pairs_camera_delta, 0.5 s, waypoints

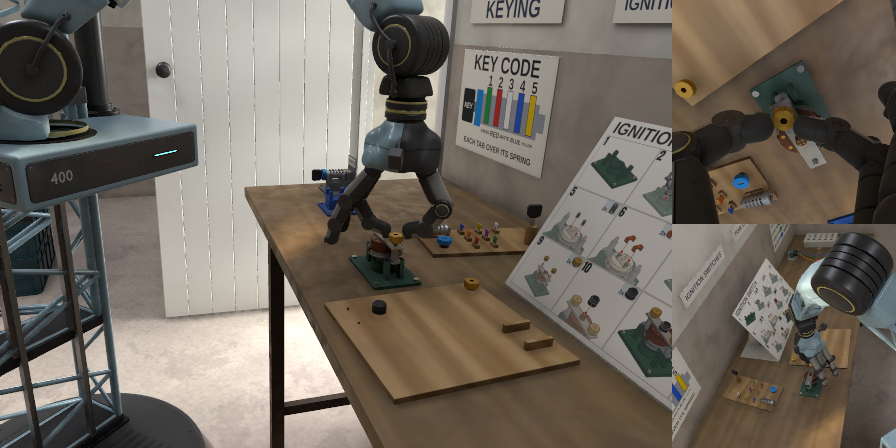R 93 15 858, -4 94 33, -96 -12 24, 16, tips 0 -21 158, 30 94 176, 0 18 161, -30 94 176. Camera 376, 3 -94 -33

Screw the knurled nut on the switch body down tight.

position x=-1 y=+1 z=-1 rotation rx=+2.5 ry=-47.6 rz=-16.5 grip=+7 thumb thumb_x=+0 thumb_y=-4 thumb_z=+0 index index_x=+0 index_y=+25 index_z=-15 middle middle_x=+0 middle_y=+3 middle_z=+0 ring ring_x=+0 ring_y=+23 ring_z=-13
